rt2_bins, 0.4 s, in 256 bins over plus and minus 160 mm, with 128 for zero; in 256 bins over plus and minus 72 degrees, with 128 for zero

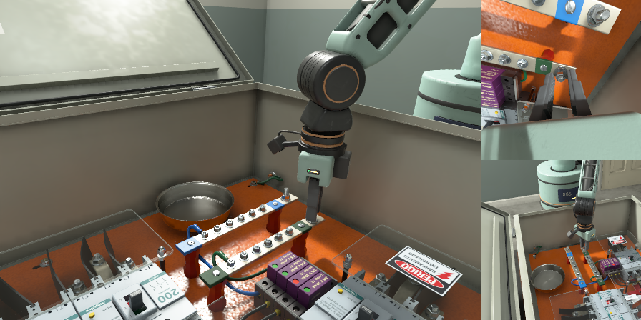R 636 -59 700, 0 0 -100, -90 -44 0, 19. Camera 1042 218 1005, -61 -69 -39, -76 65 2

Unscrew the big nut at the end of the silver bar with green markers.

0 128 129 128 127 127 99 228
